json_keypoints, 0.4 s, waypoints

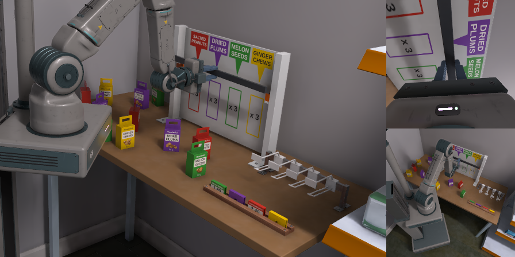R 482 424 257, 70 71 0, 0 0 100, 21. Base. Camera 458 -1290 707, -2 93 -36, 100 5 8
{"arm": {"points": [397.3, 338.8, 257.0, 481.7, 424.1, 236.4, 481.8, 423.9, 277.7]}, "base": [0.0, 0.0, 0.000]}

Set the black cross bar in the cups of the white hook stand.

{"arm": {"points": [410.5, 355.1, 257.8, 494.9, 440.4, 248.0, 494.9, 440.4, 268.0]}}
